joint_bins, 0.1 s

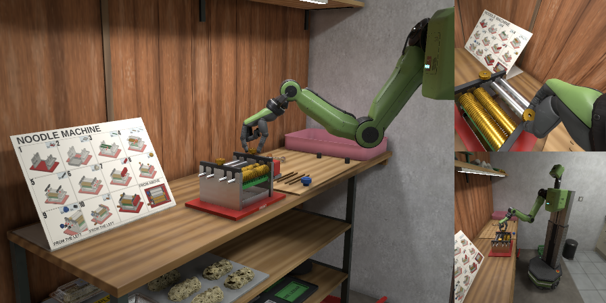R joints 26 1 98 -86 21, 611 -152 163, 6 20 -98, 95 -30 0, 12, tips 13 29 123, 16 66 125, 6 45 63, -11 43 56. Torso joints 767. Base. Camera 634 1262 469, 4 -97 -22, -100 -4 0

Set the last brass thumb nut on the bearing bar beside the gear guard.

128 128 128 128 128 33 128 127 128 128 129 128 128 128 128 128 128 128 128 128 128 128
